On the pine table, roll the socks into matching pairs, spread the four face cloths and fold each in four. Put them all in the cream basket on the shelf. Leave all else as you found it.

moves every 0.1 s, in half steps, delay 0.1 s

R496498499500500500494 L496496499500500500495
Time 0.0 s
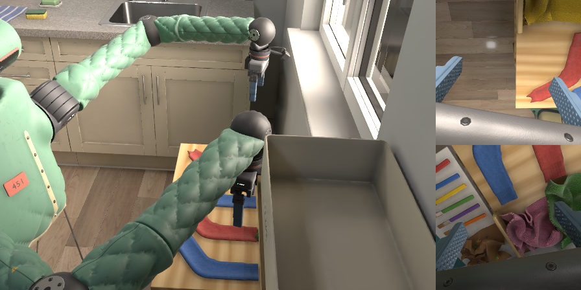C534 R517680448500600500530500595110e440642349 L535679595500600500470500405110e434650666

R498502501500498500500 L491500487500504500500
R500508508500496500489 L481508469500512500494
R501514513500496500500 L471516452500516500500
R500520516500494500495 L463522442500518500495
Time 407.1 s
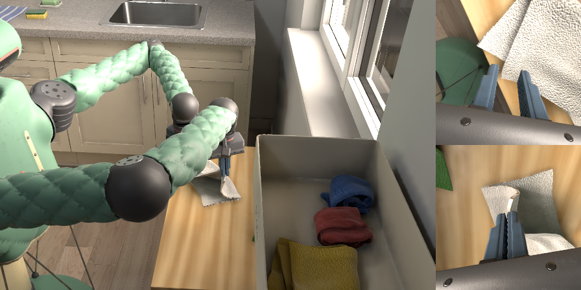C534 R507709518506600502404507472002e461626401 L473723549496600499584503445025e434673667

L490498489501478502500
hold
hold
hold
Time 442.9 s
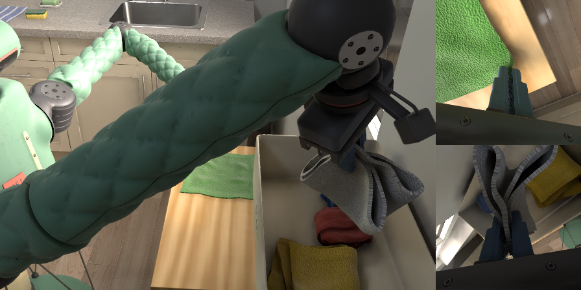C534 R539579358530590532439544434010e421605347 L481726578500600500431500572003e404662678

hold
hold
hold
R501512506 L495502503
R507524514500496502500 L493508504
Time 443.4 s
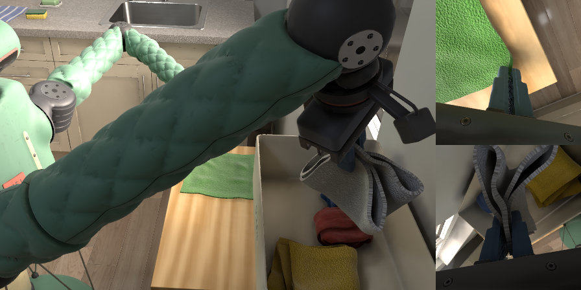C534 R539579359530590532439544434010e421605347 L481727578500600500431500572003e404662678

R510530517500494502500 L492510506
R512530519 L493508504500500500509
R510530519498496500500 L495504503
R508528516500494500500 L496498501500500498521
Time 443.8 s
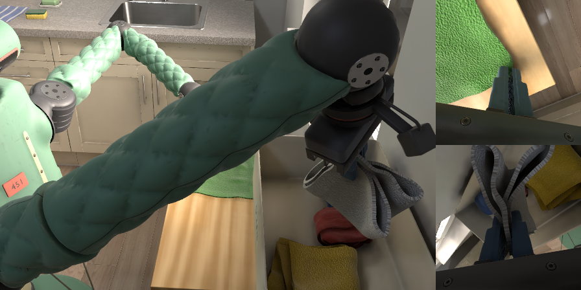C534 R542586363528590533440543433010e423609346 L480729580499600500431499572010e402661679

R509530514500494500500 L496494501
R507532512500496502500 L498490500500500500512
R504534509498496501500 L498490500
R500534508498494500500 L498486500
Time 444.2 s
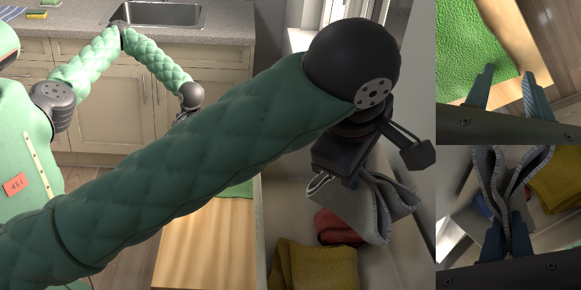C534 R544593366527590534443543430010e424614344 L479728580500600500431500572036e402661679

R490532500 L500472498500492502500
R480530491498496501500 L505456497501486502500
R471526483 L511450497501482504500
R471524485 L518454494501480504500
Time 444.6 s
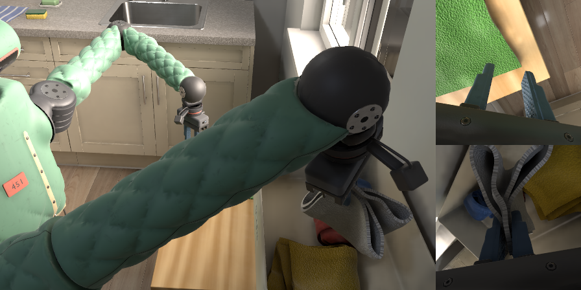C534 R542600366526590534445543429010e422618339 L480722580498600500426499567036e402661679

R470522480498498501500 L529470493501478504500
R470522478497498503500 L541484491501476502500
R473520477497498503500 L558494489502476500500
R475518477 L566494489502478500500
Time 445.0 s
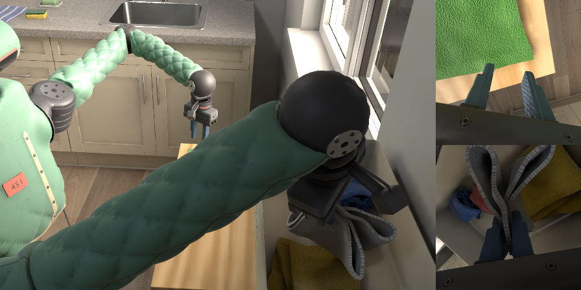C534 R537605362525591533445541428010e417622333 L488717578496600500416496554036e409663677

R483510484 L543496492502486500500
L515496496
R494496501
hold
